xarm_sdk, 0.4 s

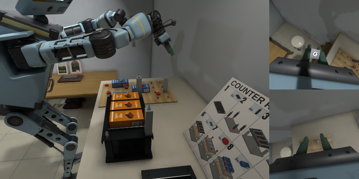R 768 -277 1094, 54 -14 -83, -24 -97 0, 40. L 711 168 1110, 57 7 -82, 13 -99 0, 22. Base. Camera 288 -985 1307, 30 82 -48, 94 -35 -2
right.set_servo_cartesian([767.9, -277.1, 1094.1, 180.0, -33.9, -14.2])
right.set_gripper_position(313)
left.set_servo_cartesian([710.5, 167.5, 1109.8, -179.9, -34.9, 7.2])
left.set_gripper_position(166)
base.move(0.0, 0.0, 0.0)

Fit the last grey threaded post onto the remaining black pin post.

right.set_servo_cartesian([767.0, -279.4, 1044.4, 180.4, -34.3, -14.5])
left.set_servo_cartesian([660.2, 82.0, 1086.2, -180.1, -34.7, 8.2])
left.set_gripper_position(1)
base.move(-0.1, -0.1, 0.0)
